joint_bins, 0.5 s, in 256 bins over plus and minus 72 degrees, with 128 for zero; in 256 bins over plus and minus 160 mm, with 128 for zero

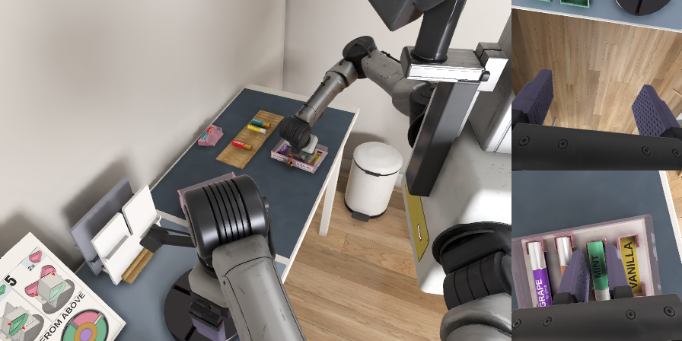R joints 74 72 -105 125 61 -105 -10, 322 -436 31, -22 -55 -81, -93 37 0, 23. L joints 122 63 -94 119 -66 103 40, 401 299 364, 2 0 -100, -32 -95 0, 94. Torso joints 367. Base. Camera 322 538 834, 13 -72 -68, -99 -16 -1

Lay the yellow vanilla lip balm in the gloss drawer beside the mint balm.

136 133 134 133 131 122 114 72 128 128 128 128 128 128 128 255 128 128 128 128
